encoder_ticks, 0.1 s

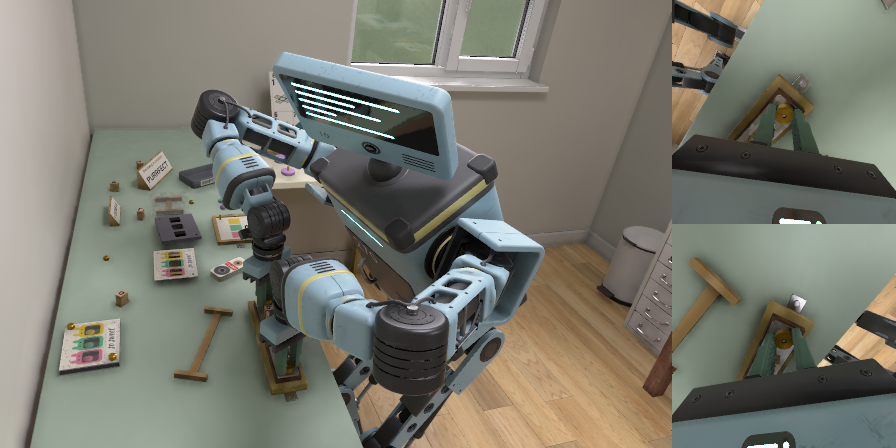R joints 146 27 -118 134 -84 64 163, 339 -104 45, -1 0 -100, -89 -46 1, 23. L joints 135 33 -108 127 -87 75 -162, 384 109 49, 0 0 -100, 96 28 0, 23. Torso joints 341. Base. Camera 754 797 803, -48 -73 -48, -86 49 10
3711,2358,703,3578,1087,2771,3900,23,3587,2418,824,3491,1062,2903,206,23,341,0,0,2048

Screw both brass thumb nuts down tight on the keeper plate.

3710,2358,702,3578,1085,2770,3930,18,3585,2419,825,3491,1059,2903,176,17,341,0,0,2048
